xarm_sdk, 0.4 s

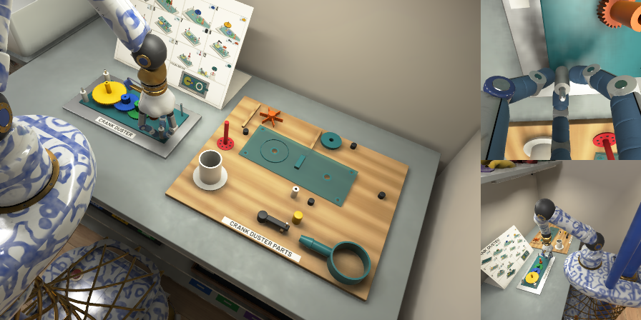R 399 -76 45, 0 0 -100, 83 -55 0, 17, tips 0 -16 147, 16 9 147, -13 7 147. Base. Camera -101 -532 785, 56 24 -79, 48 -87 7
arm.set_servo_cartesian([398.8, -75.6, 44.6, -180.0, 0.2, 56.6])
arm.set_gripper_position(101)
arm.move_thumb(0.0, -15.5, 146.7)
arm.move_index(16.3, 8.5, 147.0)
arm.move_middle(-13.4, 7.4, 147.1)
base.move(0.0, 0.0, 0.0)

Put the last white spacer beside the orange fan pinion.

arm.set_servo_cartesian([398.9, -75.5, 46.4, -180.1, 0.1, 56.7])
arm.set_gripper_position(148)
arm.move_thumb(0.0, -20.9, 146.7)
arm.move_index(18.3, 10.6, 146.9)
arm.move_middle(-17.8, 10.0, 147.1)
base.move(0.2, 0.2, 0.0)
